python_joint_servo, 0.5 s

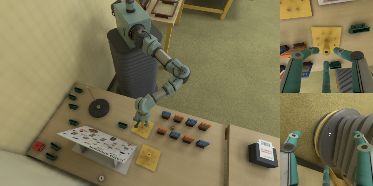R joints -20 36 -57 44 -55 32 36, -78 -313 407, -12 48 -87, 42 82 39, 142, tips 0 -82 147, 71 41 147, -71 41 147. L joints 97 106 -110 101 -122 92 -55, 235 626 867, 0 0 -100, 92 -40 0, 44, tips 0 30 146, 26 -15 147, -26 -15 147. Torso joints 365. Base. Camera 407 958 1820, -22 -49 -85, -90 44 -1
right.servo_j([-0.346, 0.632, -0.989, 0.771, -0.958, 0.563, 0.636])
right.gripper.move(0.142)
right.move_thumb(0.000, -0.082, 0.147)
right.move_index(0.071, 0.041, 0.147)
right.move_middle(-0.071, 0.041, 0.147)
left.servo_j([1.689, 1.852, -1.924, 1.764, -2.128, 1.605, -0.961])
left.gripper.move(0.044)
left.move_thumb(0.000, 0.030, 0.146)
left.move_index(0.026, -0.015, 0.147)
left.move_middle(-0.026, -0.015, 0.147)
torso.move(0.365)
base.move(0.000, 0.000, 0.000)

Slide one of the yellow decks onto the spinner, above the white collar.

left.servo_j([1.688, 1.829, -2.020, 1.739, -2.088, 1.479, -0.906])
left.move_thumb(0.000, 0.031, 0.146)
left.move_middle(-0.025, -0.015, 0.147)
